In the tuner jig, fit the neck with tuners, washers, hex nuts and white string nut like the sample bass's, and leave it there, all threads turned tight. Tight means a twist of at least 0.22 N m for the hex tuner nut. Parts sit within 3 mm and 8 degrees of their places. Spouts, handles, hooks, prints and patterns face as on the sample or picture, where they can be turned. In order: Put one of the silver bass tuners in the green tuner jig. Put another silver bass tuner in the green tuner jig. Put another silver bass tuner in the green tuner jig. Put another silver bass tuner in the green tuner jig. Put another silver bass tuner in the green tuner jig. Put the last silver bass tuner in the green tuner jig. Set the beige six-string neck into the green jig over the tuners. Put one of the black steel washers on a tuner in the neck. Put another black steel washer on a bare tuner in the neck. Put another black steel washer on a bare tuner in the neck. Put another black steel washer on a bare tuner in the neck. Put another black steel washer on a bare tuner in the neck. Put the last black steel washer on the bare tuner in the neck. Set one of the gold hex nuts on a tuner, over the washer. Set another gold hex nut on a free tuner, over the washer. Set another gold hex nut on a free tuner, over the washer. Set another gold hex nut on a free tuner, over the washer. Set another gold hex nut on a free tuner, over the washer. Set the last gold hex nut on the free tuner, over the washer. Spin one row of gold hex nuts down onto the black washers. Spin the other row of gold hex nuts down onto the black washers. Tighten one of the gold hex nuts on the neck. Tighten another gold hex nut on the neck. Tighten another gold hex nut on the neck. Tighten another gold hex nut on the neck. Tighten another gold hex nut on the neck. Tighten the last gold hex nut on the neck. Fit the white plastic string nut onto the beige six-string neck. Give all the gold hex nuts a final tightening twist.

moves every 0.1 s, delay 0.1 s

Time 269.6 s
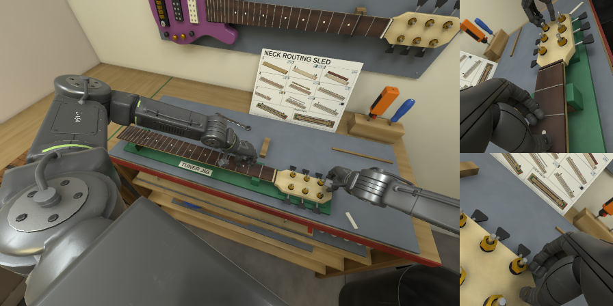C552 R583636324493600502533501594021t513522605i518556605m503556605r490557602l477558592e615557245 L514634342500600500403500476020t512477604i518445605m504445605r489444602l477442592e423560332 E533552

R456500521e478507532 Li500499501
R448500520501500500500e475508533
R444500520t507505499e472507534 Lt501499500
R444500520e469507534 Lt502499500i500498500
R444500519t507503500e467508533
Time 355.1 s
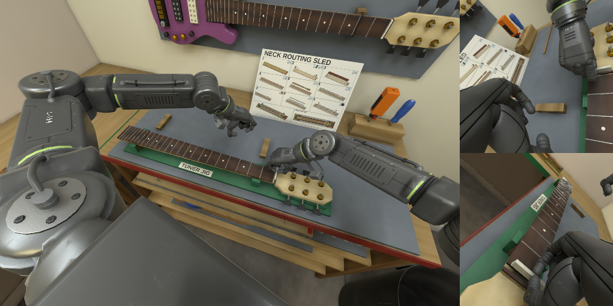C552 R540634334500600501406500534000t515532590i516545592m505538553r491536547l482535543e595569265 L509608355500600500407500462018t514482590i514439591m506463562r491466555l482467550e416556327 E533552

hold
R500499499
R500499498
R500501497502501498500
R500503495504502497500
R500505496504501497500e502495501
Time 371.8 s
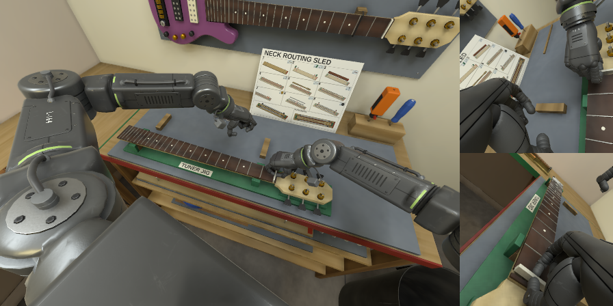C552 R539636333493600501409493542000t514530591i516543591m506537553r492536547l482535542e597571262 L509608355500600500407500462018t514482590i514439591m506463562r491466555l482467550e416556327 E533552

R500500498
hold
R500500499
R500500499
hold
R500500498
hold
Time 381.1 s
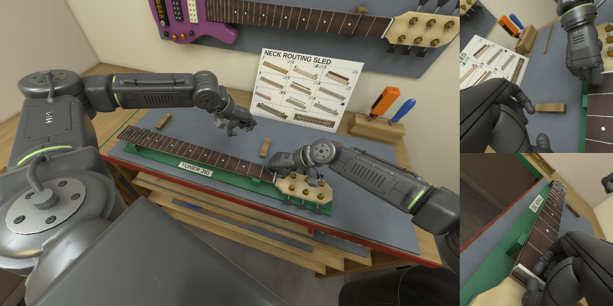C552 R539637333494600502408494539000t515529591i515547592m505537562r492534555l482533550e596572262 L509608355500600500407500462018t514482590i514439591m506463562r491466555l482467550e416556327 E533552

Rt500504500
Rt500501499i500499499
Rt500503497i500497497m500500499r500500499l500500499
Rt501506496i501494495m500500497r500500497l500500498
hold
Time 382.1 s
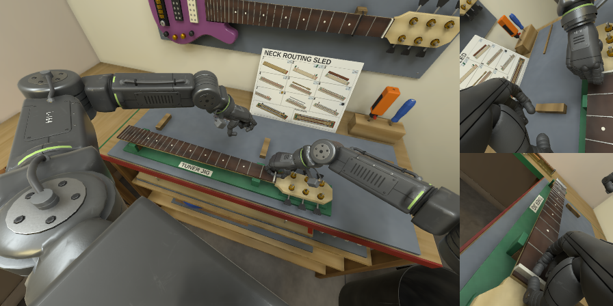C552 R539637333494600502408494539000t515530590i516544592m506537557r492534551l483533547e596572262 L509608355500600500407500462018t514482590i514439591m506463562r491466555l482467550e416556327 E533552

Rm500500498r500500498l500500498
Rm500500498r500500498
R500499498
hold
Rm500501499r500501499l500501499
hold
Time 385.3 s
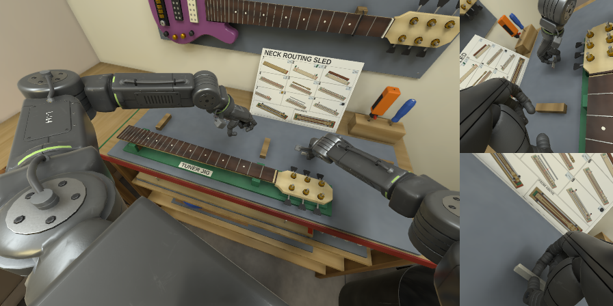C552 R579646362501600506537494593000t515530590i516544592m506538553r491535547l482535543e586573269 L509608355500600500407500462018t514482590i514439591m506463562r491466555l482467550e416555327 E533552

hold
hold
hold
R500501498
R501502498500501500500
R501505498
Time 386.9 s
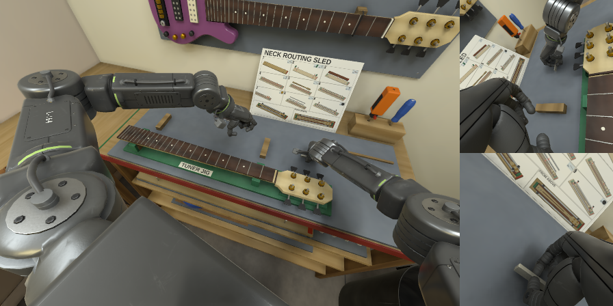C552 R580650362502600507540493591000t515530590i516544592m506538553r491535547l482535543e583576270 L509608355500600500407500462018t514482590i514439591m506463562r491466555l482467550e416555327 E533552

Rt500500501i500499500
Rt500499500i500501500
Rt500498500i500502500
Rt500497500i500503500
Rt500497500i499503500
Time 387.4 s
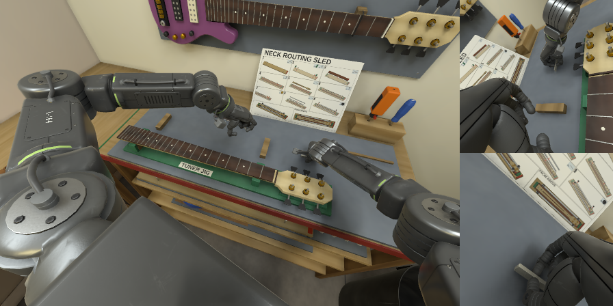C552 R580651362502600507540493591000t515529590i516545592m506538553r491535547l482535543e583576270 L509608355500600500407500462018t514482590i514439591m506463562r491466555l482467550e416555327 E533552

Rt500494500i499509500m500499503r500500502l500499503
Rt500496500i499508500m500499506r500499503
Rt500498500m500499506r500499506l501498505
Rm500500505l500499503
Rm500500503l500500502
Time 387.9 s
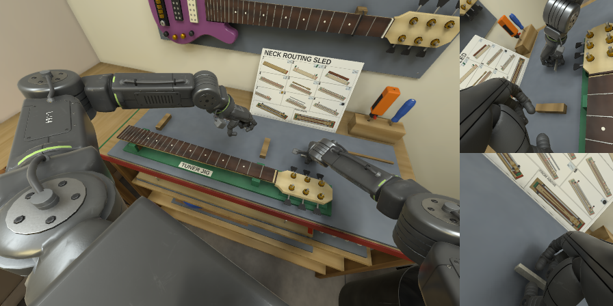C552 R580651362502600507540493591010t514524590i515555592m506536559r491534552l482533547e583576270 L509608355500600500407500462018t514482590i514439591m506463562r491466555l482467550e416555327 E533552

Rm500500502r500500502l500500501
R500498497l501500501
R499497496r500500502
R499497495l500500501e502495500
R498497493l500500501
R497497492
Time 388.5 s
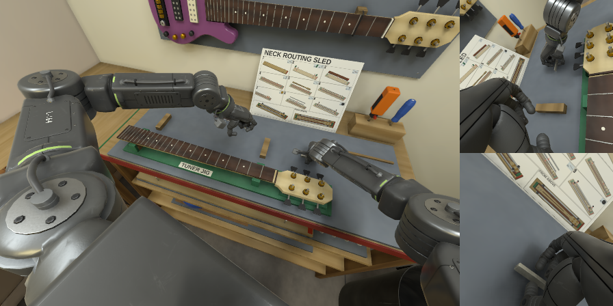C552 R579650362502600507540493591010t514524590i515555592m506536562r491534555l482533549e584576270 L509608355500600500407500462018t514482590i514439591m506463562r491466555l482467550e416555327 E533552

R497497491
R497497492
R498497492
R498494494
R499489495
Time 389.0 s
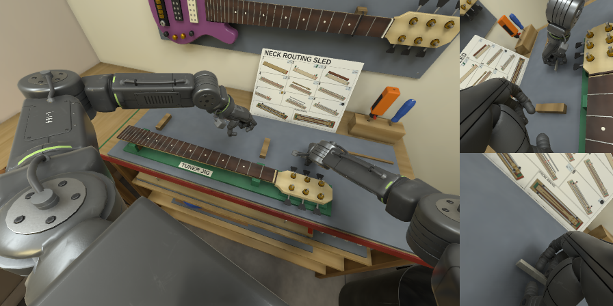C552 R578649359502600507540493591010t514524590i515555592m506536562r491534555l482533550e587574269 L509608355500600500407500462018t514482590i514439591m506463562r491466555l482467550e416555327 E533552

R500482497
R500476498
R500477498
R500484498
hold
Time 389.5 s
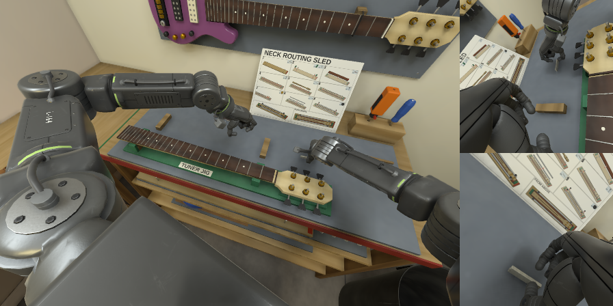C552 R578643358502600507540493591010t514524590i515555592m506536562r491534555l482533550e590570268 L509608355500600500407500462018t514482590i514439591m506463562r491466555l482467550e416556327 E533552

hold
hold
hold
R502507501
R503515503
R503521504
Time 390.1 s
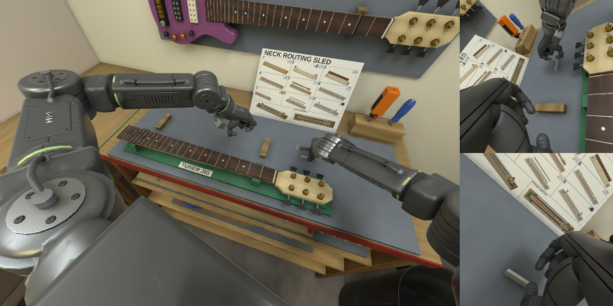C552 R578641359502600507540493591010t514524590i515555592m506536562r491534555l482533550e591569268 L509608355500600500407500462018t514482590i514439591m506463562r491466555l482467550e416556327 E533552

R502521503
R501516501
R500511499
R499505495
R497502493e501498500
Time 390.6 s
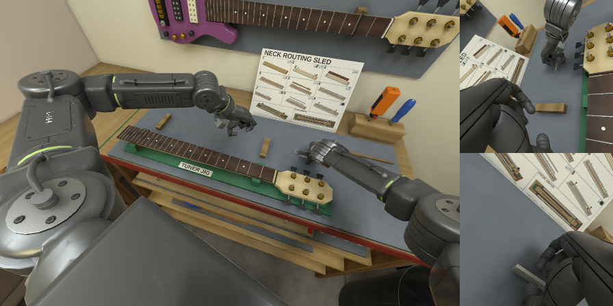C552 R579649360502600507540493592010t514524590i515555592m506536562r491534555l482533550e586575269 L509608355500600500407500462018t514482590i514439591m506463562r491466555l482467550e416555327 E533552

R497500491
R497499491
R497499491
R497499491
R498498492
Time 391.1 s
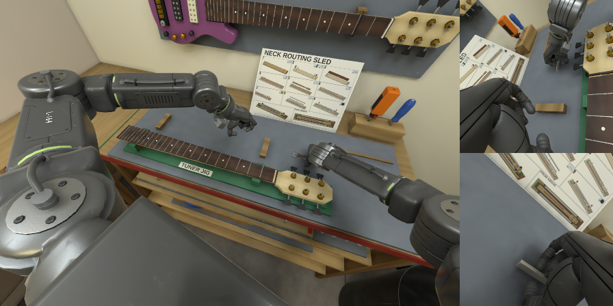C552 R578650358502600507540493591010t514524590i515555592m506536562r491534555l482533550e588574268 L509608355500600500407500462018t514482590i514439591m506463562r491466555l482467550e416555327 E533552

R498496494
R500491496
R500485498
R501478500
R501475501
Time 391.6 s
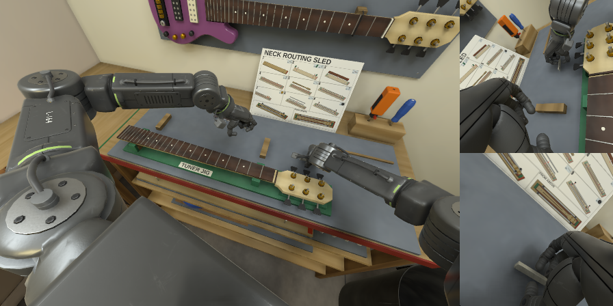C552 R577648356502600507540493591010t514524590i515555592m506536562r491534555l482533550e590572267 L509608355500600500407500462018t514482590i514439591m506463562r491466555l482467550e416555327 E533552

R501480501
hold
hold
hold
hold
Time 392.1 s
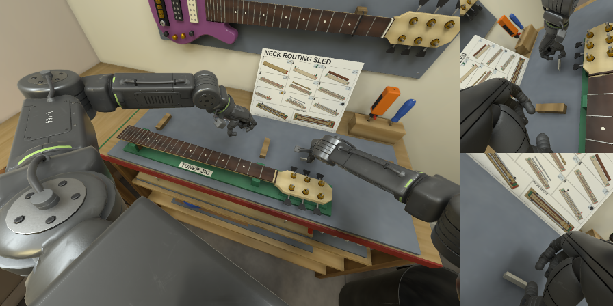C552 R577641357502600507540493591010t514524590i515555592m506536562r491534555l482533550e592569267 L509608355500600500407500462018t514482590i514439591m506463562r491466555l482467550e416555327 E533552

R501506499
R501514500
R501521501
R501523501
R500518500
R500513497e493507502
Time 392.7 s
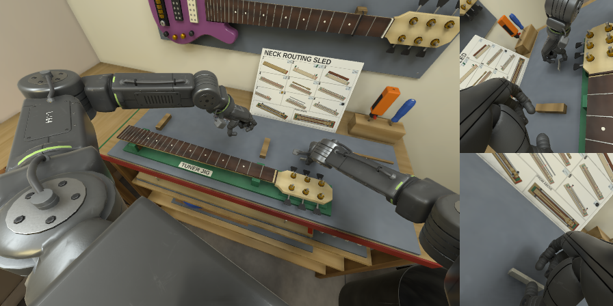C552 R577647358502600507540493592010t514524590i515555592m506536562r491534555l482533550e589572268 L509608355500600500407500462018t514482590i514439591m506463562r491466555l482467550e416555327 E533552

R499507496e496502501
R499503495
R498499494
R498498493
R498497493
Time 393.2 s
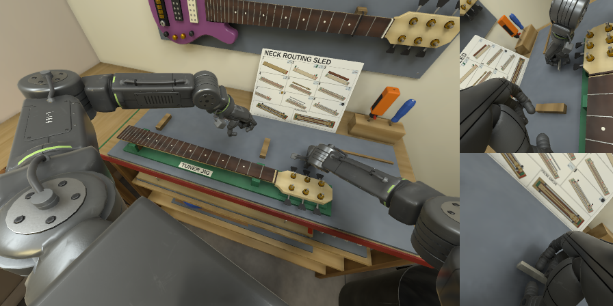C552 R577651357502600507540493591010t514524590i515555592m506536562r491534555l482533550e588574268 L509608355500600500407500462018t514482590i514439591m506463562r491466555l482467550e416556327 E533552

R499496494
R499496494
R498496494
R498497495
hold
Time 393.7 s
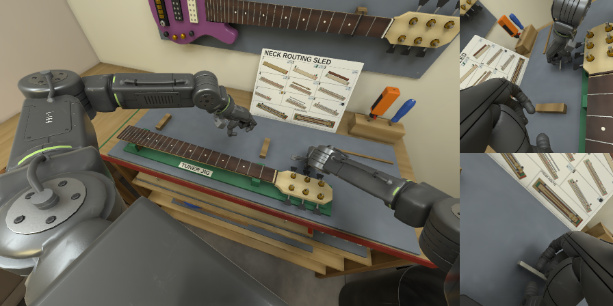C552 R576650355502600507540493591010t514524590i515555592m506536562r491534555l482533550e590573266 L509608355500600500407500462018t514482590i514439591m506463562r491466555l482467550e416556327 E533552

hold
hold
R500493498t500497500i500503500
R502488498500499500500t499492501i499508499
R508487500497494501500t499490501i499510500
R515490503495488502500t499493500i499507500
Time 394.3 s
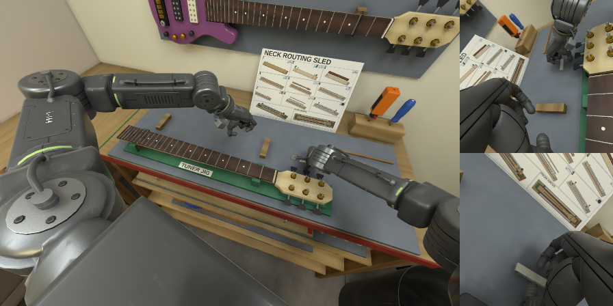C552 R576648354502600507540493592015t514520591i515558592m506536562r491534555l482533550e591572266 L509608355500600500407500462018t514482590i514439591m506463562r491466555l482467550e416556327 E533552

R517494504494486502500
R515497504496487501500
R510499502497491501500t500499500
hold
hold
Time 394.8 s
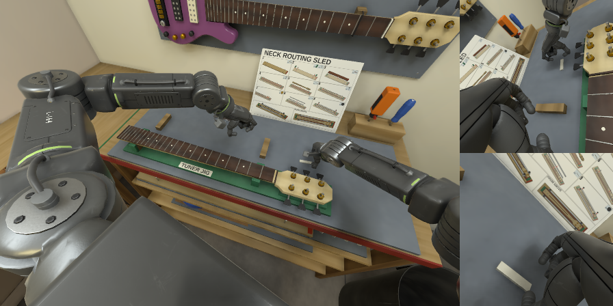C552 R581646356500600500525500597025t513513591i514565592m506536562r491534555l482533550e592570266 L509608355500600500407500462018t514482590i514439591m506463562r491466555l482467550e416556327 E533552

hold
hold
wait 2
R500506498501501500500t500503500i500497500
R500512497501501499500t500505500i500495500
R500516497i500495500
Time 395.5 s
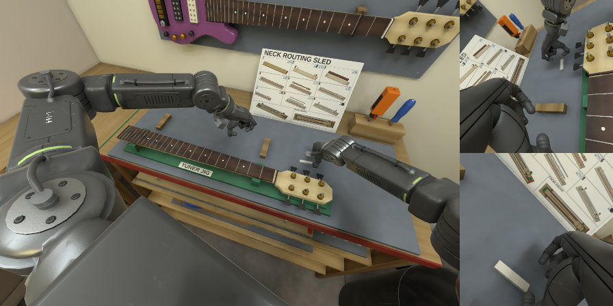C552 R582646356499600500523500597025t513513591i514565592m506536562r491534555l482533550e592570266 L509608355500600500407500462018t514482590i514439591m506463562r491466555l482467550e416556327 E533552

R499515498i500495500e490508505
R500511498i500495500
R500508498t501501500i501495500
Rt501503500i501495500
Rt501504500i501495500
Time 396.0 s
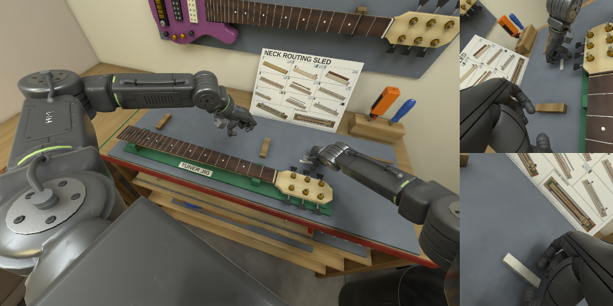C552 R582651356500600500524500597016t514518591i514556591m506536562r491534555l482533550e590573267 L509608355500600500407500462018t514482590i514439591m506463562r491466555l482467550e416556327 E533552

Rt500505500i500495500
R500502498i500495500
Rt500504500i500496501
Rt500504500i500496501
Rt500504500i500496501
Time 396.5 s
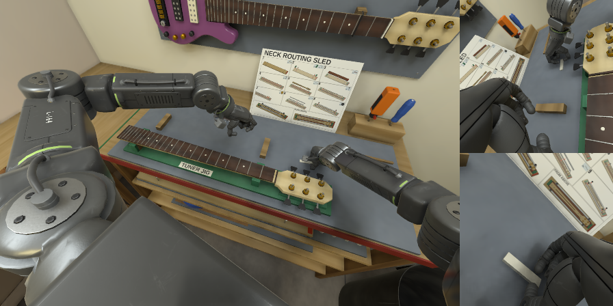C552 R582652356500600501524499597007t514523590i515550591m506536562r491534555l482533550e589573268 L509608355500600500407500462018t514482590i514439591m506463562r491466555l482467550e416556327 E533552

Rt500504500i500495500
Rt501500500i500497500
Rt501504498i501496498r500500499
R500499497t502509496i502492495m500500498r500500497l501500498 Lt500495500i500505500
R500493497t502513494i503489493m500500497
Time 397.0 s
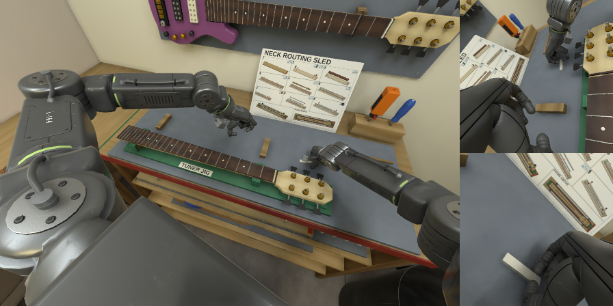C552 R582652357500600501524499597003t514526590i516547591m506536562r491534555l482533550e589573267 L509608355500600500407500462018t514482590i514439591m506463562r491466555l482467550e416556327 E533552

R500480497i502489493 L503499497500497500500i501505500
R500465498t501514493i502487492m500500497r500500498l500500498 L507500493500493500500t500498500
R499454494501497500500r500500498 L515502485499486501500
R500448487501491500500m500500497r500500498l500500498 L525504475498477501500
R500453477502482499500i502487492r500500498l501501498e533466478 L534505468497469500500t500499499i500504499
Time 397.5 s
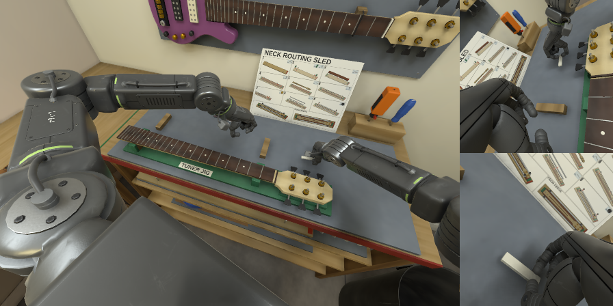C552 R582643356500600501523499597002t515527590i517546591m506537557r491534552l482533546e594567266 L511608353500600499410500456010t514477590i515445591m506463562r491466555l482467550e417556328 E533552

R500464467503474498500e536471470 L540506464497464499500t501500500i500501500
R499477461504468498500m500500498r500501498l500501498e534476467 L543506463497462499500t500498499i500503499e563513524
R499486457504465498500 L544506462497461499500t500500501i500498501e575502524
R498490455506465498500 L545506460495461499500e587478522
R498492452509466497500m500501499r500501498 L547507458493461498500
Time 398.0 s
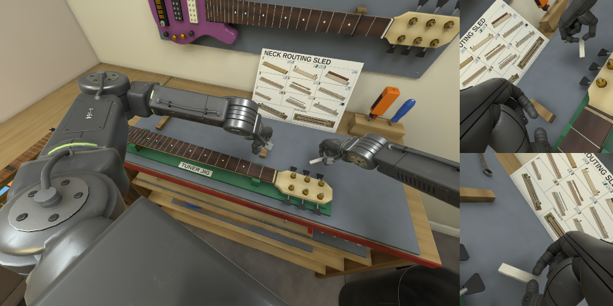C552 R582629345502600506489495599003t514527591i516546592m506537554r492535549l482535544e607556255 L526611340501600494440496420007t515475590i515448591m506463562r491466555l482467550e437561337 E533552

R498493447514469497500 L549508456488464495500e595448505
R498493442521474497500 L551509453483467492500e586454495
R496494440527481498500 L553509452478472488500e567478491
R494494442532489499500 L554510450474477484500e549507491
R495494448533496499500 L552510453473483482500e532526494
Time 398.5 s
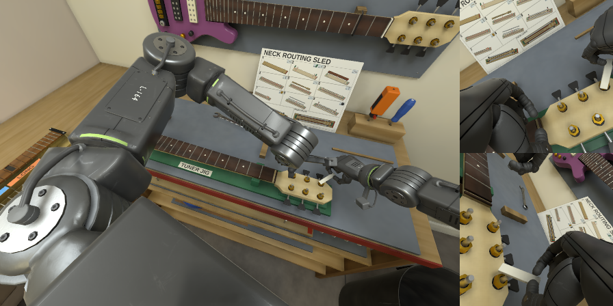C552 R581626325501596528451476584003t514527591i516546592m506538553r492535547l482535543e619557232 L547615322515597479484482403009t514476591i515445592m506463562r491466555l482467550e472544340 E533552

R498495456532501499500 L546510457474486482500
R500496461530503499500 L540509463476489483500
R500497464529504500500 L532507471481491486500
R500498464528504500500 L524505478485493489500
R501500467525504500500 L515503486491496492500e504515497
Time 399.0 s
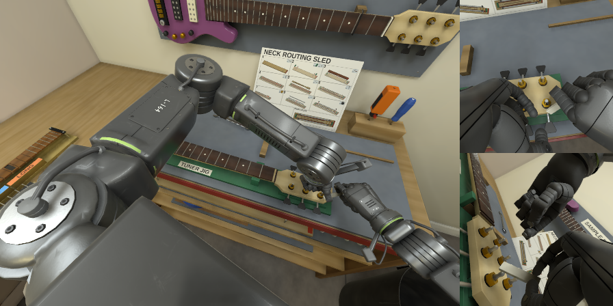C552 R579622309500575566449443564003t515526591i516546592m506538553r492535547l482535543e615585197 L567618304542579455496452412009t514476591i515445592m506463562r491466555l482467550e483555337 E533552

R502501472520504499500 Le502507498
R501502481513503499500 L501500497498499498500
hold
R500501496503501500500
hold
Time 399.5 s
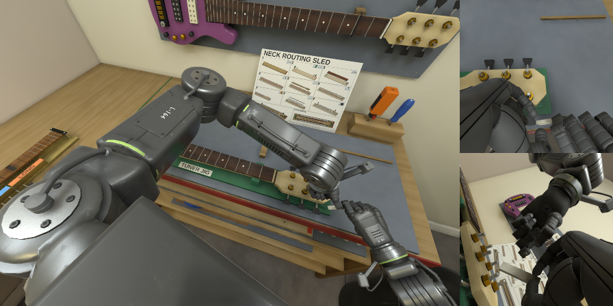C552 R580623300503556583451428550003t515526591i516546592m506538553r492535547l482535543e601599181 L572619301548572450496445416009t514476591i515445592m506463562r491466555l482467550e484559337 E533552

R499500499
hold
hold
hold
R498499501 L498500500
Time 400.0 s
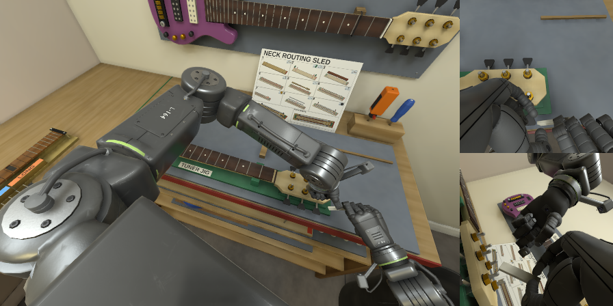C552 R580623299504555584452428549003t515526591i516546592m506538553r492535547l482535543e600600180 L572619301548572450496445416009t514476591i515445592m506463562r491466555l482467550e484559337 E533552

R497499501 L497500501
hold
hold
hold
hold
L499499500501502499500
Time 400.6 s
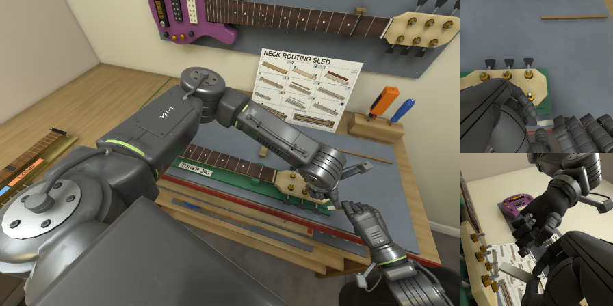C552 R580623300504555584452428549003t515526591i516546592m506538553r492535547l482535543e600600180 L571620301548572450496445416009t514476591i515445592m506463562r491466555l482467550e484560337 E533552

L500500501503505497500
L500500502506510495500
L500501503508514493500
L501501504510518491500
L502501505511519490500e491499503
